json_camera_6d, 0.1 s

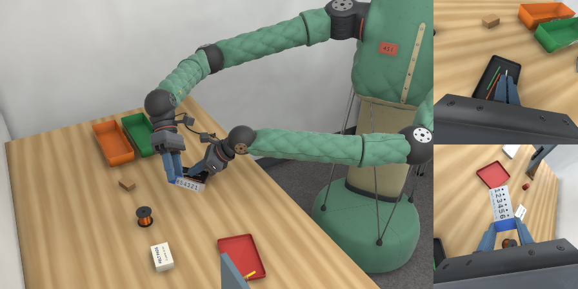R -112 87 1110, 22 96 -18, -37 -9 -93, 40. L -78 86 1315, -74 48 48, 16 -57 81, 2. Camera 839, -3 -82 -57
{"right": {"position": [-0.112, 0.087, 1.110], "rotation": [0.902, -0.274, -0.333, -0.369, -0.088, -0.925], "gripper": 0.040}, "left": {"position": [-0.078, 0.086, 1.315], "rotation": [-0.657, -0.672, -0.340, 0.159, -0.566, 0.809], "gripper": 0.002}}

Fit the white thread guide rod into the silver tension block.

{"right": {"position": [-0.112, 0.087, 1.110], "rotation": [0.901, -0.276, -0.334, -0.370, -0.089, -0.925], "gripper": 0.000}, "left": {"position": [-0.077, 0.081, 1.311], "rotation": [-0.657, -0.673, -0.340, 0.159, -0.565, 0.810], "gripper": 0.000}}
